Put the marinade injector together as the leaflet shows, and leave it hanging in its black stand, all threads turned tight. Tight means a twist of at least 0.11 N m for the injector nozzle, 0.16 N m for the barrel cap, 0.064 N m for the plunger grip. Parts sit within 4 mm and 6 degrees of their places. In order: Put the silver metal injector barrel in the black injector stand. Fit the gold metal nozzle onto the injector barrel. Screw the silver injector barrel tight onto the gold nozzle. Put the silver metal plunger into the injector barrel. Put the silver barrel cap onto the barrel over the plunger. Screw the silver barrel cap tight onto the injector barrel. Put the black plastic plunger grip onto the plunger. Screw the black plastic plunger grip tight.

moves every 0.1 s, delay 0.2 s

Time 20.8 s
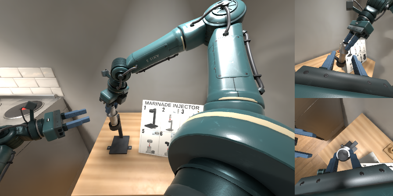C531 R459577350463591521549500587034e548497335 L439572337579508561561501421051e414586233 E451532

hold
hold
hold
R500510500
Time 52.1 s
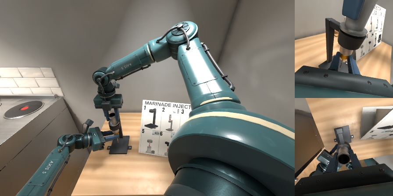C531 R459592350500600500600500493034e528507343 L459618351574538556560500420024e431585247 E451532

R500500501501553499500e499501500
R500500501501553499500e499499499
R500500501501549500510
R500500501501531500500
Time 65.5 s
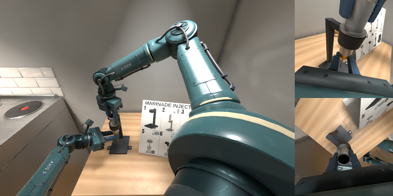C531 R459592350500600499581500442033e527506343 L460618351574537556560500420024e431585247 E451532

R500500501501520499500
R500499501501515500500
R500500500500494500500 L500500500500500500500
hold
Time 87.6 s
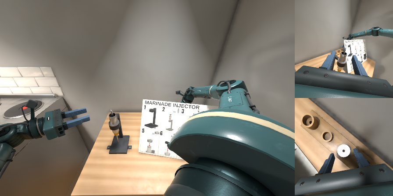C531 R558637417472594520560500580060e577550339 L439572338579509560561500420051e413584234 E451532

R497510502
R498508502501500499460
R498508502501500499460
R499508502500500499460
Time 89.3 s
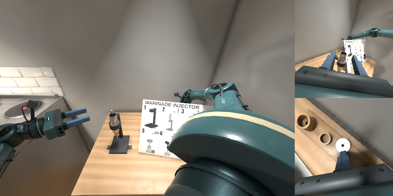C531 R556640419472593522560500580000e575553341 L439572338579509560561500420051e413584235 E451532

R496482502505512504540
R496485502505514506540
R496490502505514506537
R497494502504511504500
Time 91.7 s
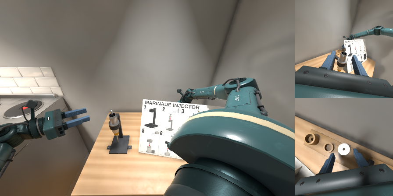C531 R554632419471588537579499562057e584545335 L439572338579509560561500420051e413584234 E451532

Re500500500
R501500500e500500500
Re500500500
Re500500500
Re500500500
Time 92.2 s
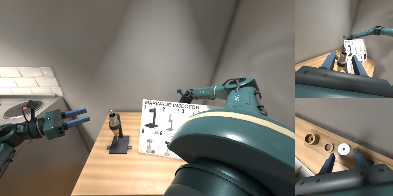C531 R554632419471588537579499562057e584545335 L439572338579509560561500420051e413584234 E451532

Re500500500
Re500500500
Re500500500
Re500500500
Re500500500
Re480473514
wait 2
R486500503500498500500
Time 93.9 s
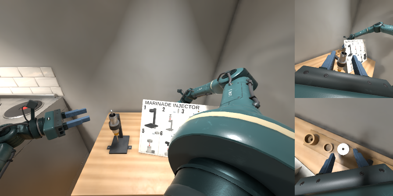C531 R554632419472588537579500561057e579539339 L439572338579509560561500420051e413584234 E451532

R493500510499520500500
R492501509498519500500
R494501506499513500500
R497500504
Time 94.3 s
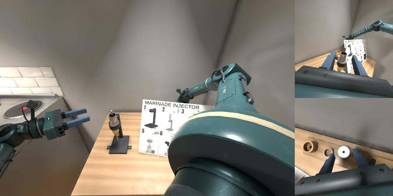C531 R552632422479589541589500546057e574536341 L439572338579509560561500420051e413584234 E451532

R499500501500502500500
hold
hold
hold
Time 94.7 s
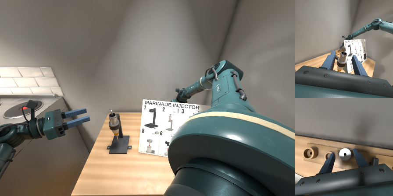C531 R551632423482589542593501538057e569534344 L439572338579509560561500420051e413584234 E451532

R501503500e499502500 L500502500e500503501
R501510500e499509500 L500509500e500510501
R500517500e500517500 L500517500e500517500
R499521500e500521500 L500521500e500520500
R500519500e500519500 L500520500e500520500
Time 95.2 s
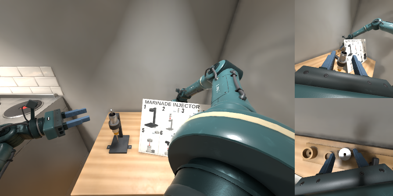C531 R551632423482589542593501538057e569535344 L439572338579509560561500420051e413585234 E451532

R500513500e500514500 L500513500e500514501
L500505500e500506501
R500500500
hold
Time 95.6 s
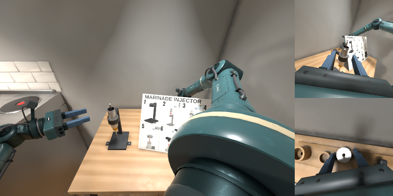C531 R551632423482589542593501538057e569533344 L439572338579509560561500420051e413584234 E451532

hold
hold
R500501501
R499501502500500500460
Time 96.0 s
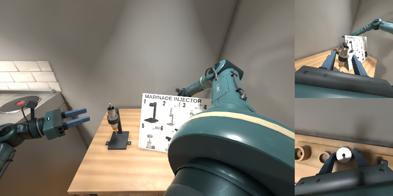C531 R551632423482589542593501538057e569533344 L439572338579509560561500420051e413584234 E451532

R499501501500500500460
R500500500500500500460
R500500500500500500460
R500500500500500500490
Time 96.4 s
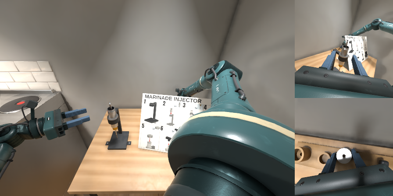C531 R551632423482589542593501538043e568534344 L439572338579509560561500420051e413584234 E451532

R500500501500500500490
R500500501500500500490
hold
hold
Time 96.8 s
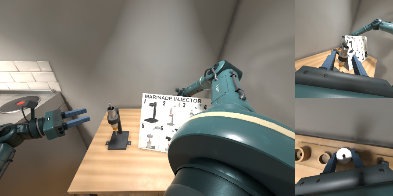C531 R551632424482589542593501538043e568534344 L439572338579509560561500420051e413584234 E451532

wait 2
R500497500 L500497500
R500490500e500490500 L500491500e500490500
R499482500e499482500 L500483500e500481500
R500478499e499477500 L500479500e500477500
R500480499e500479500 L500480500e500480500
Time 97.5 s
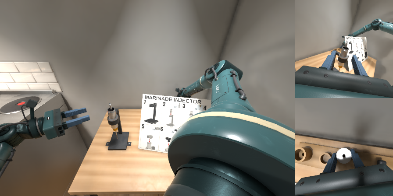C531 R551632424482589542593501538043e568535344 L439572338579509560561500420051e413585234 E451532

R500485500e500485500 L500485500e500485500
Re500495501
hold
hold
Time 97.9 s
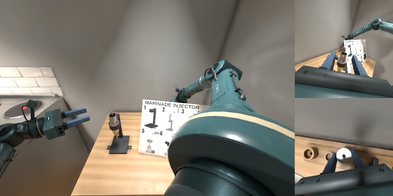C531 R551632423482589542593501538043e568534344 L439572338579509560561500420051e413585234 E451532

hold
hold
R499484500
R497468499500498500500
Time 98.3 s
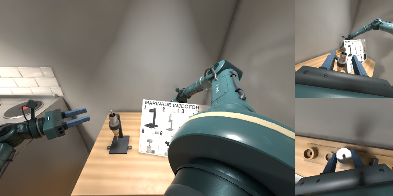C531 R551632424482589542593501538043e568534344 L439572338579509560561500420051e413584234 E451532

R490457493500494500500
R484455487500489499500
R479452484500486500500
R476452481499484500500
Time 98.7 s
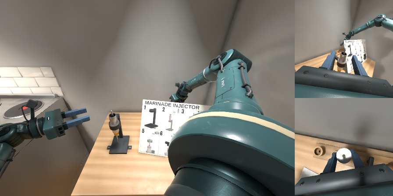C531 R547615421479589541589500546043e570521340 L439572338579509560561500420051e413584234 E451532

R474452480499483500500
R473452479500482500500
R471454478500482500500
R468457476499482500500
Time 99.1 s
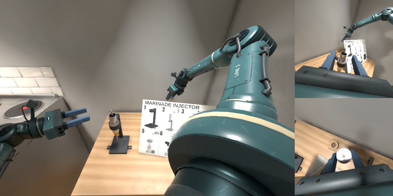C531 R536595412470589535575500566043e573507332 L439572338579509560561500420051e413584234 E451532

R463463472499481500500
R460469469500480500500
R458477467500481500500e496486492
R455483466500482500500e493488495
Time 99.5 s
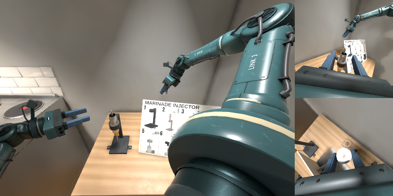C531 R521578401462589525555500584043e573499326 L439572338579509560561500420051e413584234 E451532

R454490464499482500500e491491498
R454494464499482501500e490494501
R454495464500483501500e489495503
R454495464500483501500e487496504
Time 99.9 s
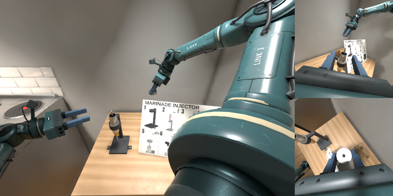C531 R502574385457589514530500595043e569494324 L439572338579509560561500420051e413584234 E451532

R455495464500483500500
R455495464500483500500
R455495464500483501500
R455495464499483501500
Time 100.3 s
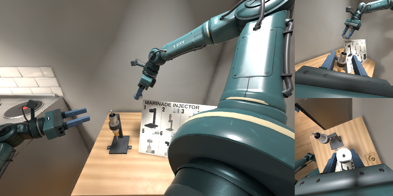C531 R482571369456590503505499600043e562492326 L439572338579509560561500420051e413584234 E451532

R456495465499483500500e478503513
R459497467500485500500e479507515
R468504474500488501500e483510514
R478512483500492501500e485510512 L500500500
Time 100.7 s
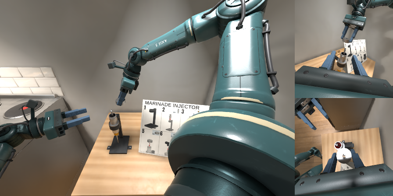C531 R466570356456590493483500599043e554492330 L439572338579509560561500420051e413584234 E451532

R489515492500496501500e489508508
R496514498e494505505
R500509500e498503503
Re500501501
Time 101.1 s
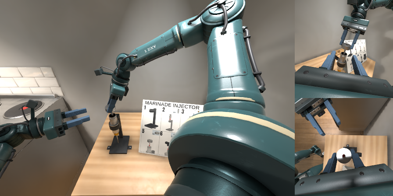C531 R458575349457589488473499596043e547495334 L439572338579509560561500420051e413584234 E451532

hold
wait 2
R501500501
R502502502
R502503502
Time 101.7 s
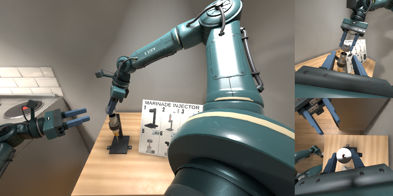C531 R458576349456589489473499596043e547496335 L439572338579509560561500420051e413584234 E451532

R501505502
R500505501
R500506500
R500505500
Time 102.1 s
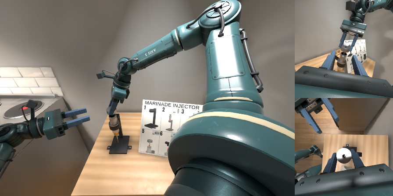C531 R458578350456589489473499596043e547497336 L439572338579509560561500420051e413584234 E451532

R500505500
R500505500
R501507499
R501500500
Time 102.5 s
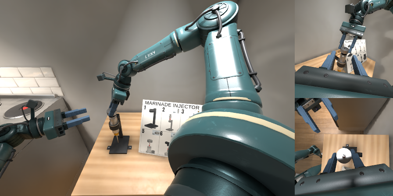C531 R458580350456589489473499596043e546498337 L439572338579509560561500420051e413584234 E451532

hold
hold
hold
hold
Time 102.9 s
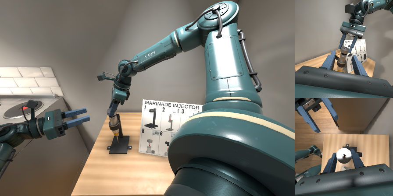C531 R458580350456589489473499596043e547498336 L439572338579509560561500420051e413584234 E451532

hold
R500500499
R499499499
R499500499
R499503499
R500505500
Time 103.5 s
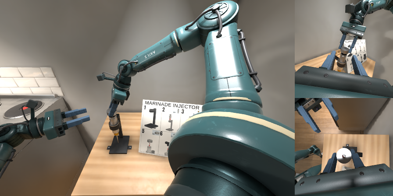C531 R458580350456589489473499596043e546497336 L439572338579509560561500420051e413584234 E451532

R501505500
R500505500
R500505500
R500505500
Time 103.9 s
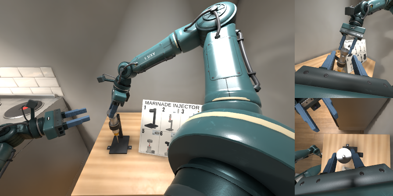C531 R458582350456589489473499596043e546498337 L439572338579509560561500420051e413584234 E451532

R500505500
R500504500
R500502500
hold
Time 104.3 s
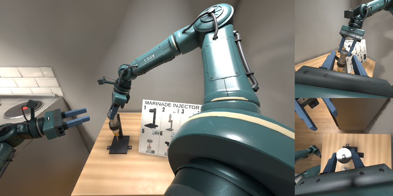C531 R458584350456589488473499596043e545499337 L439572338579509560561500420051e413584234 E451532

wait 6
R500500500500500500517
hold
hold
hold
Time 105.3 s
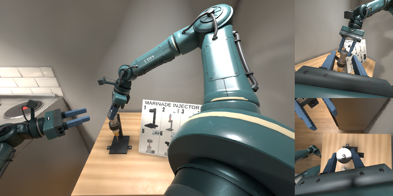C531 R458584350456589488473500596050e545499338 L439572338579509560561500420051e413584234 E451532

R500500500500496498500 L502506501499500501500
R501500500502486494500 L508522504498500502500
R501501500504475490500e485508507 L514537507497500504500
R501501500507467488500e479510509 L518546509496500505500
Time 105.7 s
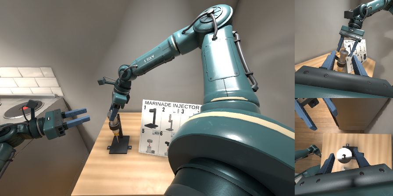C531 R458584350459590487469500595060e543500338 L439574339579510560561500420051e414585234 E451532

R502501501510462487500e477511508 L520549510496500506500
R502501501513459487500e477510506 L520550509496500506500
R502501501514458489500e480507504 L520546510496500505500
R502500501514456492500 L520534512497500504500
